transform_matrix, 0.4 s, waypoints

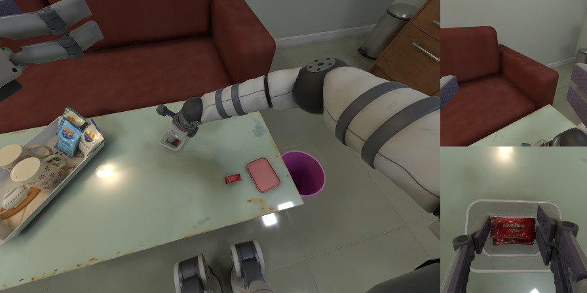R 542 66 47, 37 41 -83, 80 -60 6, 54. L 483 137 455, 84 -54 -7, -54 -84 2, 120. Camera 164 -16 562, 48 -12 -87, -25 -97 0
right matrix: 0.475 0.796 0.375 0.542 0.688 -0.602 0.406 0.066 0.549 0.065 -0.833 0.047; gripper: 0.054
left matrix: 0.071 -0.535 0.842 0.483 -0.021 -0.845 -0.535 0.137 0.997 0.020 -0.071 0.455; gripper: 0.120

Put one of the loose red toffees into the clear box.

right matrix: 0.474 0.796 0.376 0.542 0.688 -0.602 0.406 0.066 0.550 0.066 -0.833 0.040; gripper: 0.069
